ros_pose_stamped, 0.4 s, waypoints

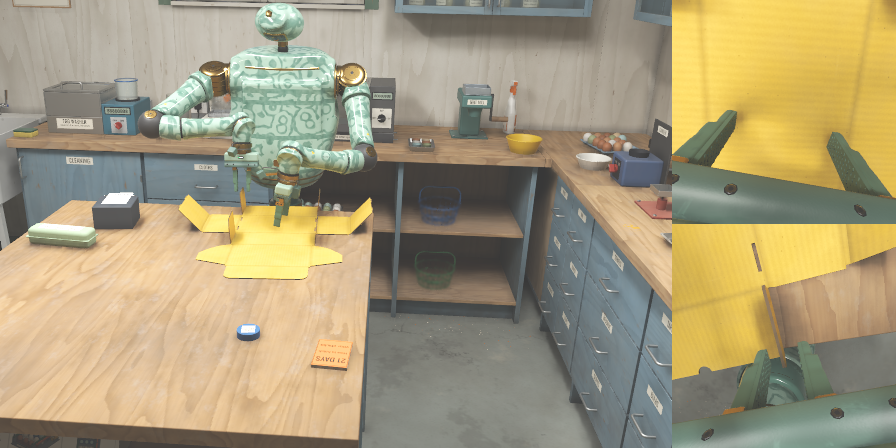R 284 -124 74, 13 0 -99, 0 -100 0, 30. L 433 20 26, -3 -16 -99, -99 16 0, 96. Base. Camera 2470 198 764, -94 0 -35, -1 100 2
right_pose: {position: {x: 0.2837, y: -0.1237, z: 0.0740}, orientation: {x: 0.998, y: -0.002, z: 0.065, w: 0.000}}
right_gripper: {position: 0.0300}
left_pose: {position: {x: 0.4329, y: 0.0204, z: 0.0258}, orientation: {x: 0.645, y: -0.760, z: 0.053, w: 0.063}}
left_gripper: {position: 0.0964}
base: {forward: 0.0000, left: 0.0000, turn_left: 0.000}

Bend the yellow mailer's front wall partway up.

right_pose: {position: {x: 0.2832, y: -0.1202, z: 0.0549}, orientation: {x: 0.998, y: -0.002, z: 0.065, w: 0.000}}
right_gripper: {position: 0.0000}
left_pose: {position: {x: 0.4326, y: 0.0164, z: 0.0060}, orientation: {x: 0.644, y: -0.761, z: 0.056, w: 0.062}}
